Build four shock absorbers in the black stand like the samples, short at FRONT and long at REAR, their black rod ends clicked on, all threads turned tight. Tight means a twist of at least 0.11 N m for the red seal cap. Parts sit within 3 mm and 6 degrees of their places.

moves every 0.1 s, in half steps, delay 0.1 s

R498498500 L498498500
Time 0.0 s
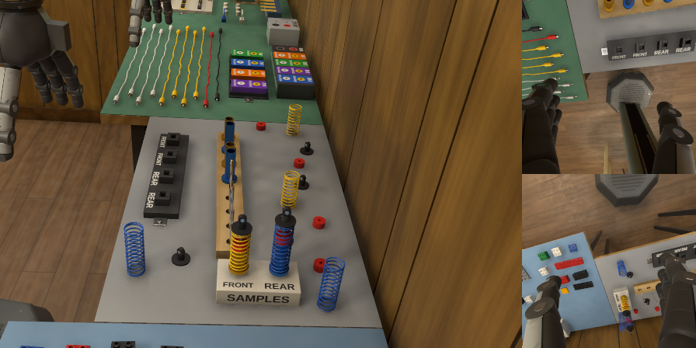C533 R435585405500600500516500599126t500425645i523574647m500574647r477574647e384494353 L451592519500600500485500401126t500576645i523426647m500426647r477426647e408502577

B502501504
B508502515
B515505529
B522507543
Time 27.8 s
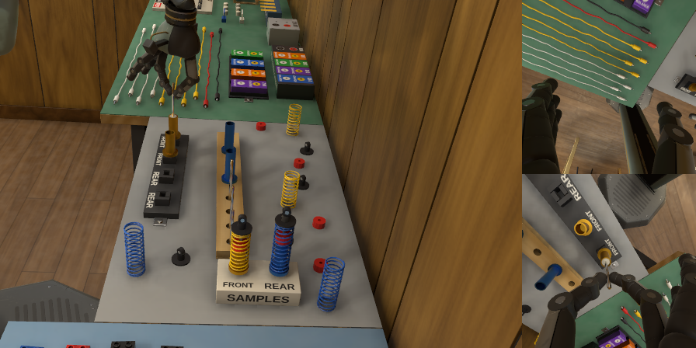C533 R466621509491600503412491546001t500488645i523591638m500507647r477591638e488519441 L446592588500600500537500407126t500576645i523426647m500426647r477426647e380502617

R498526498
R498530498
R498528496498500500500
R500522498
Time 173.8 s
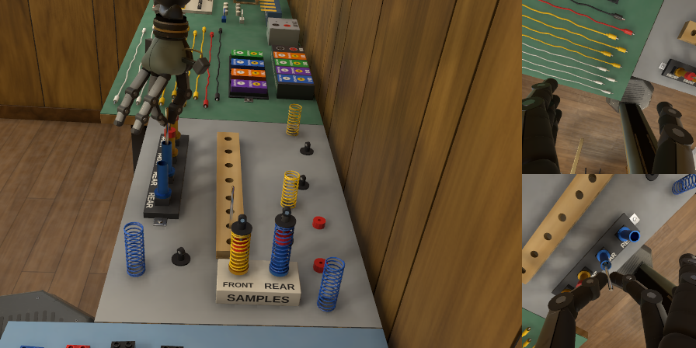C533 R467621473497599485437487424001t500489645i523592638m500508647r477591637e470511420 L447592569500600500527500404126t500576645i523426647m500426647r477426647e385502604

R496536498t500504499m500492496r500499501
R498524498500500498500
R498516498
hold
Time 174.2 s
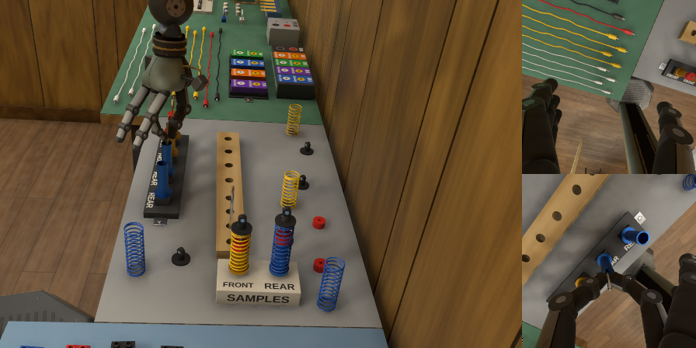C533 R467627473498599485436487424001t500489645i523592638m500507647r477591638e471515422 L447592569500600500527500404126t500576645i523426647m500426647r477426647e384502604

hold
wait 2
R498502498t500502500m500497499
Rt500499500m500499500
Rm500501500
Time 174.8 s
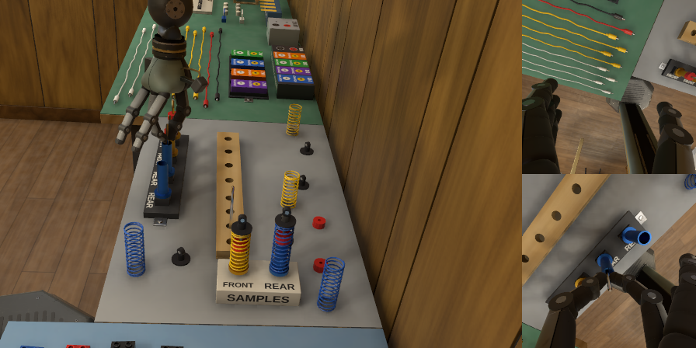C533 R467627473498599485436487424001t500489645i523592638m500508647r477591638e471516422 L447592569500600500527500404126t500576645i523426647m500426647r477426647e384502604

R500498496
Rt500499500m500501500
R498494498t500498500m500501500
R498480498t500495500i500501500m500505500r500501499
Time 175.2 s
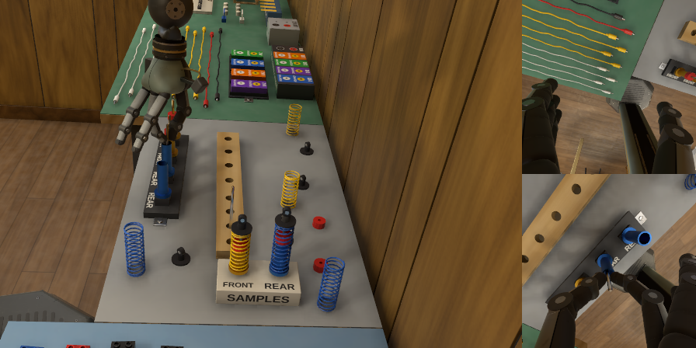C533 R467627473498599485436487424004t500487646i523592638m500509647r477590638e471516422 L447592569500600500527500404126t500576645i523426647m500426647r477426647e385502604

R500462496t500492500i500505496m500509500r500506496
R507444488t500491500i500507494m500510500r500509493e485462481
R521438473i500508494r500509493e482460465
R548456446502500502500i500506495r500507495e485474437
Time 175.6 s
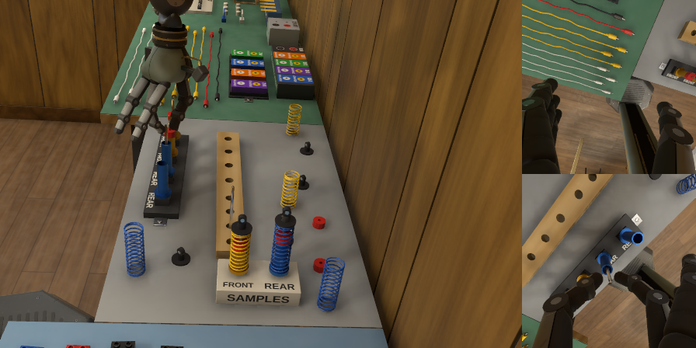C533 R468618472499599485437488424020t500480646i523597634m500517647r477597634e469508417 L447592569500600500527500404126t500576645i523426647m500426647r477426647e385502604

R570478421504500504500t500499499i500504497
R582496406506500504500i500502498r500502498
R580506408506500504500r500501499
R574512415506500502500
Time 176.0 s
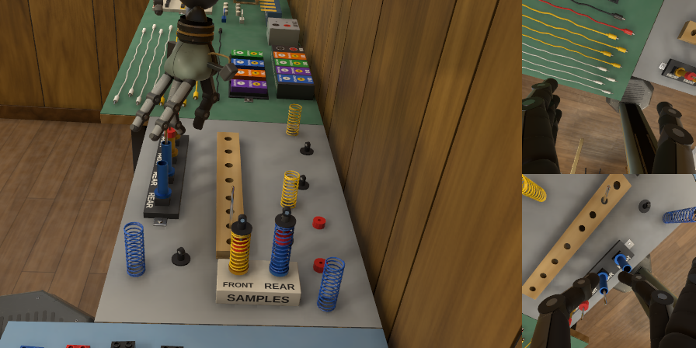C533 R481614458496599488437488423024t500478645i523602629m500520647r477602630e467508403 L447592569500600500527500404126t500576645i523426647m500426647r477426647e385502604

R565516427504500502500i500502498
R553520440504500500500i500503498e500530464
R540522454502500500500e505536474
R523524471i500504497e505526488
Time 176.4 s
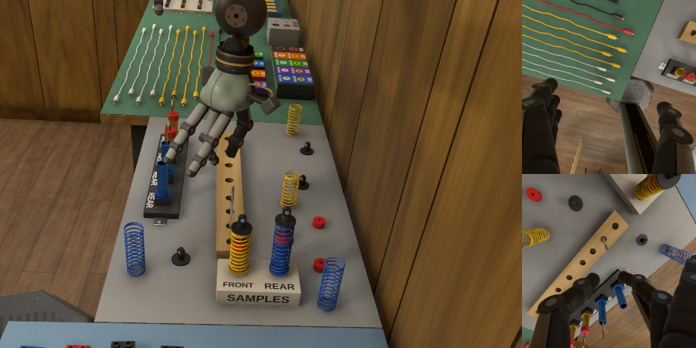C533 R496617441494599492437490423024t500478645i523599632m500520647r477603629e465513390 L447592568500600500527500404126t500576645i523426647m500426647r477426647e384502604

R511520483i500502498
R504512494
hold
R496498500i500502498
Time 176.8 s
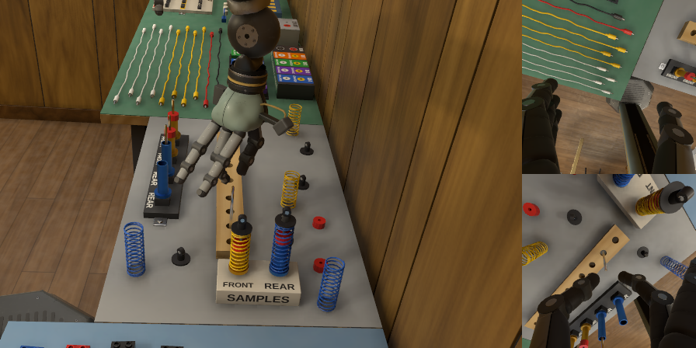C533 R500622437494599492437490423024t500478645i523601631m500520647r477603629e466517388 L447592568500600500527500404126t500576645i523426647m500426647r477426647e384502604

Ri500503497
R498500500t500501500i500502498m500497499
R498514500t500505500m500494499
R498532500m500494500e510526502
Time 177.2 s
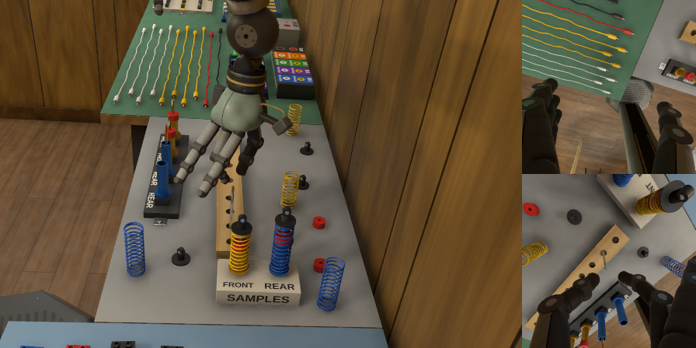C533 R499622437494600492437490423023t500478645i523600632m500519647r477603629e466518389 L447592568500600500527500404126t500576645i523426647m500426647r477426647e384502604

R498542500e514542497
R498542498t500504500i500503497m500496500
R498534498t500504500m500495500
R498522500502500500500t500504500m500495500
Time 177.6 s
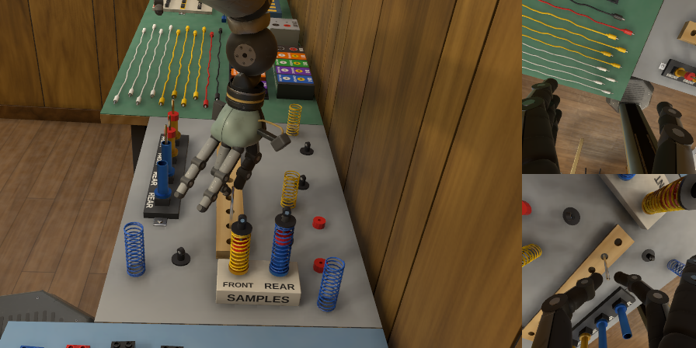C533 R499631437494599492437490423012t500484645i523599632m500513647r477603629e468525389 L447592568500600500527500404126t500576645i523426647m500426647r477426647e385502604

R498510500t500504500m500495500
R496504498t500504500m500495500
Rt500504500m500495500
R498500500t500502500m500498500
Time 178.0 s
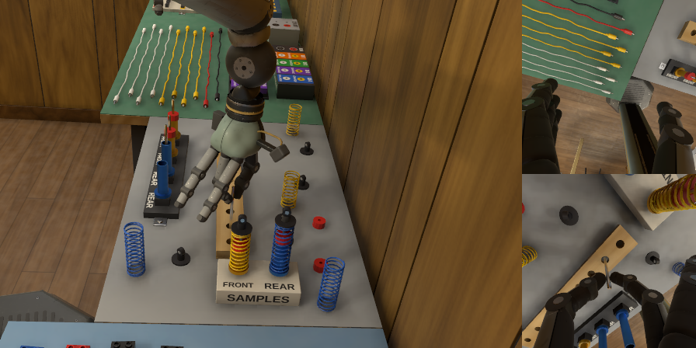C533 R499634437494600493437490423003t500488645i523599632m500508647r477603629e469526388 L447592568500600500527500404126t500576645i523426647m500426647r477426647e385502604

Rt500502499i500502498m500495497r500498502
R498496500i500500499m500494497r500495505
R498484498t500504499i500499501m500493497r500494505
R496466500m500494498
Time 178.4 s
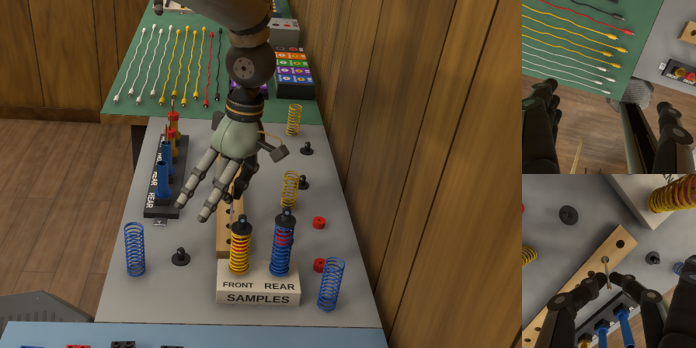C533 R499633437494600493437490423002t500488645i523597634m500507647r477600631e468525388 L447592568500600500527500404126t500576645i523426647m500426647r477426647e385502604

R492446502i500500499
R482432507
R459426520e484454503
R435428533i500495503e484450509
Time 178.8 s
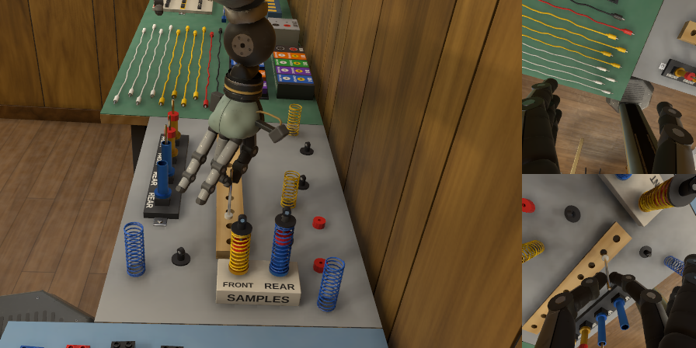C533 R497621439494600493437491423001t500488645i523596634m500507647r477592638e465518386 L447592568500600500527500404126t500576645i523426647m500426647r477426647e384502604

R420438542i500497503r500504497e488460511
R414452546
R418468542i500497502
R428478537
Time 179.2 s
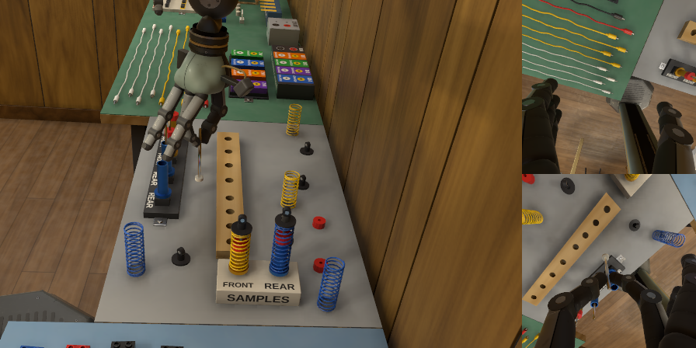C533 R482610447494600493437491423001t500489645i523594636m500507647r477593637e463512387 L446592569500600500527500404126t500576645i523426647m500426647r477426647e385502604

R441488531
R451496524
R467502516
R478506509
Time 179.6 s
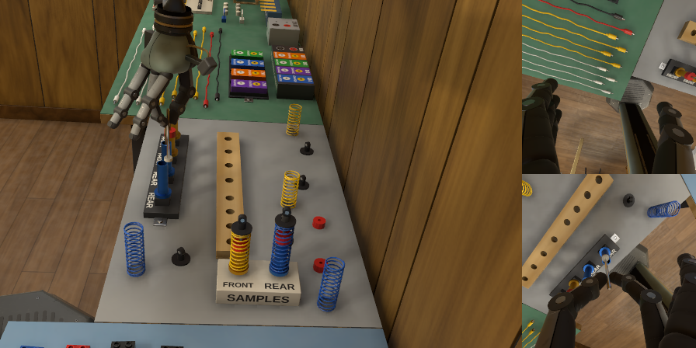C533 R468608454494600493437491423001t500489645i523590638m500507647r477594636e464510392 L447592569500600500527500404126t500576645i523426647m500426647r477426647e385502604

hold
R496502500
hold
hold
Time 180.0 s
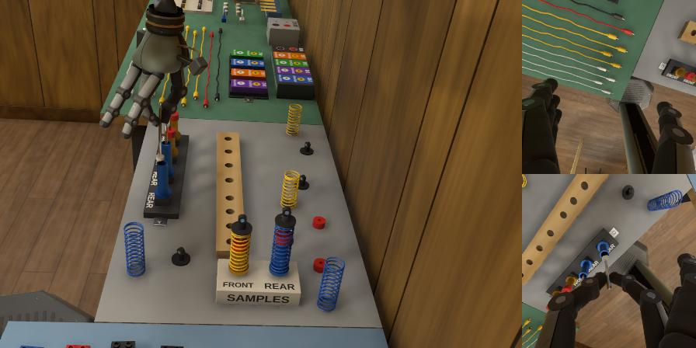C533 R466609455494600493437490423001t500489645i523590638m500507647r477594636e464510392 L447592569500600500527500404126t500576645i523426647m500426647r477426647e385502604

hold
hold
R498500498
R500504498498500498500
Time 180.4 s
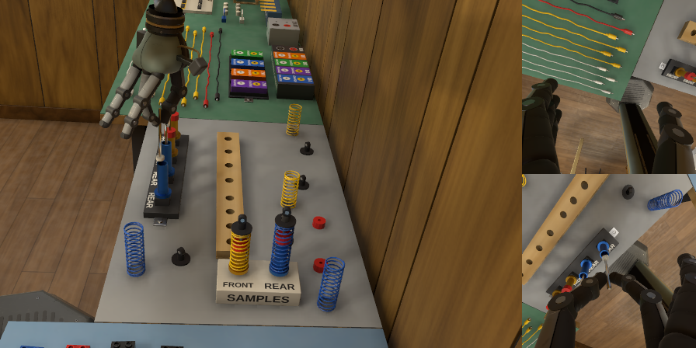C533 R466609455494600493437491423001t500489645i523590638m500507647r477594636e464510392 L447592569500600500527500404126t500576645i523426647m500426647r477426647e385502604

R500506496
R500506498500500498500
R500506498
R498508498
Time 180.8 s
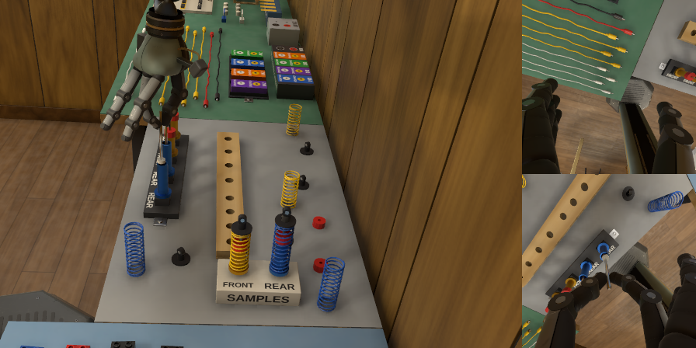C533 R467610455495600492437491423001t500489645i523590638m500507647r477594636e465511393 L447592569500600500527500404126t500576645i523426647m500426647r477426647e385502604

R498508498
R498506498
R498504498
hold
